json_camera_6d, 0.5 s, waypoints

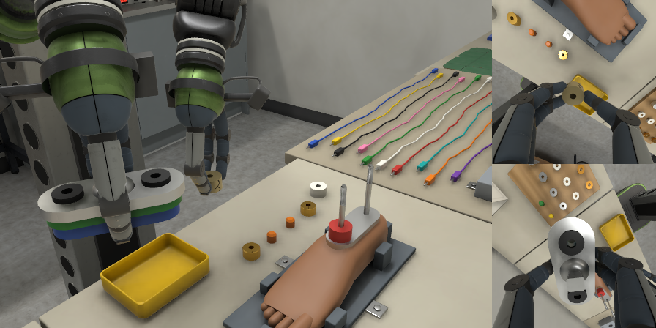R -111 40 397, 2 86 50, -31 -47 82, 30, tips 0 -24 145, 12 23 145, -12 23 146. L -50 16 620, 5 87 50, -20 49 -84, 22, tips 0 20 145, 12 -19 146, -12 -19 146. Base. Camera 464, -4 -88 -47
{"right": {"position": [-0.111, 0.040, 0.397], "rotation": [-0.951, 0.170, -0.257, -0.308, -0.474, 0.825], "gripper": 0.030, "thumb": [0.000, -0.024, 0.145], "index": [0.012, 0.023, 0.145], "middle": [-0.012, 0.023, 0.146]}, "left": {"position": [-0.050, 0.016, 0.620], "rotation": [0.978, 0.062, -0.201, -0.205, 0.494, -0.845], "gripper": 0.022, "thumb": [0.000, 0.020, 0.145], "index": [0.012, -0.019, 0.146], "middle": [-0.012, -0.019, 0.146]}, "base": [0.000, 0.000, 0.000]}

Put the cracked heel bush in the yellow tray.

{"right": {"position": [-0.111, 0.039, 0.397], "rotation": [-0.951, 0.171, -0.257, -0.308, -0.474, 0.825], "gripper": 0.015, "thumb": [0.000, -0.001, 0.136], "index": [0.012, 0.003, 0.138], "middle": [-0.012, 0.003, 0.139]}, "left": {"position": [-0.122, 0.095, 0.651], "rotation": [0.902, 0.172, -0.396, -0.428, 0.466, -0.774], "gripper": 0.007, "thumb": [0.000, 0.009, 0.141], "index": [0.012, -0.008, 0.143], "middle": [-0.012, -0.011, 0.144]}, "base": [0.000, 0.000, 0.000]}
